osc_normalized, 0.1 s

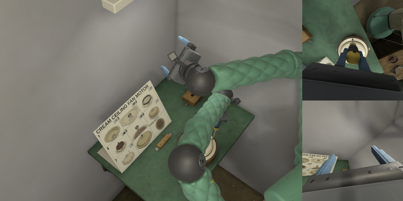R 659 37 1617, 89 -35 -31, -2 -69 72, 110. L 541 -165 1090, 0 0 -100, -79 62 0, 31. Camera 117 604 2392, 46 -39 -80, -68 -73 -4

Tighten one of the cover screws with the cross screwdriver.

[0.001, -0.003, 0.000, 0.000, 0.000, 0.000, -1.00, -0.001, 0.001, -0.004, 0.003, -0.001, -0.279, 0.64]
